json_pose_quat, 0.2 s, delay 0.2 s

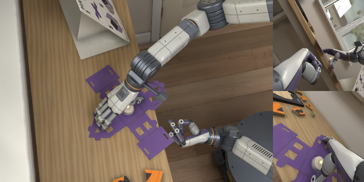R 654 -165 717, 2 1 -100, 90 44 2, 96, tips 14 -36 106, 21 130 107, 4 130 108, -13 131 105, -31 125 83. L 496 -115 685, 60 -77 22, -79 -62 0, 0, tips 21 -44 80, 18 -48 125, 6 -44 74, -10 -40 66, -22 -39 60. Camera 690 287 1835, -8 -43 -90, -98 21 -1
{"right": {"position": [0.654, -0.165, 0.717], "rotation": [0.004, 0.529, 0.848, 0.008], "gripper": 0.096, "thumb": [0.014, -0.036, 0.106], "index": [0.021, 0.130, 0.107], "middle": [0.004, 0.130, 0.108], "ring": [-0.013, 0.131, 0.105], "little": [-0.031, 0.125, 0.083]}, "left": {"position": [0.496, -0.115, 0.685], "rotation": [0.342, 0.560, -0.274, 0.704], "gripper": 0.000, "thumb": [0.021, -0.044, 0.080], "index": [0.018, -0.048, 0.125], "middle": [0.006, -0.044, 0.074], "ring": [-0.010, -0.040, 0.066], "little": [-0.022, -0.039, 0.060]}}

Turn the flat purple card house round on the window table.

{"right": {"position": [0.620, -0.162, 0.710], "rotation": [-0.001, 0.416, 0.909, 0.008], "thumb": [0.014, -0.036, 0.107], "index": [0.021, 0.129, 0.106], "middle": [0.005, 0.125, 0.111], "ring": [-0.012, 0.131, 0.105]}, "left": {"position": [0.497, -0.115, 0.684], "rotation": [0.341, 0.560, -0.273, 0.703], "thumb": [0.021, -0.044, 0.081], "index": [0.017, -0.048, 0.124], "middle": [0.006, -0.044, 0.075]}}
